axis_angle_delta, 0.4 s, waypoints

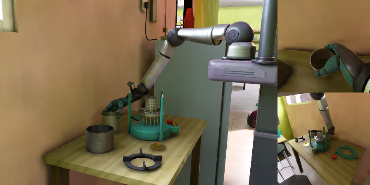R 694 67 90, 0 68 -74, 100 0 0, 94, tips 16 -3 125, 21 107 123, 3 104 126, -13 101 122, -28 100 105. Base. Camera -120 1161 470, 50 -85 -18, -86 -51 2

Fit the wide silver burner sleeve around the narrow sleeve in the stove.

position: 0.5 -4.2 3.8; rotation: 0.00 0.02 -1.00 4.2; gripper: 7.9; thumb: 0.0 4.5 -0.1; index: -0.1 -3.0 0.5; middle: 0.1 -2.2 0.0; ring: 0.1 -0.9 0.1; little: 0.0 -0.1 0.1
